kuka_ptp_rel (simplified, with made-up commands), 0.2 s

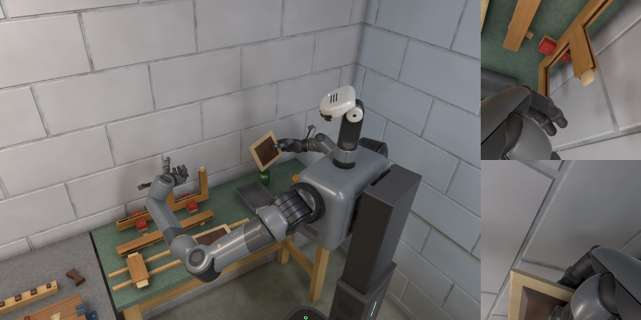R joints -10 28 14 118 86 -50 62, 547 -268 229, 30 95 8, 88 -25 -42, 6, tips 16 35 123, 24 57 125, 6 58 124, -14 59 120. L joints 25 58 -22 84 -62 45 -37, 678 217 299, 79 -58 20, 10 45 89, 49, tips 16 -14 124, 27 -80 125, 6 -80 125, -16 -80 121. Torso joints 719. Base. Camera -375 874 1180, 58 -58 -58, -71 -71 0

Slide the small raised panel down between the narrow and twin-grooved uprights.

R: PTP_REL {A1 1.70, A2 -2.12, A3 -3.87, A4 2.22, A5 -0.78, A6 1.97, A7 -4.14}
R: GRIP(0.0)
R: SET_thumb({thumb_x 1.6, thumb_y 0.9, thumb_z -0.9})
L: PTP_REL {A1 1.74, A2 1.25, A3 -0.86, A4 1.47, A5 -2.49, A6 1.53, A7 -3.52}
L: GRIP(49.4)
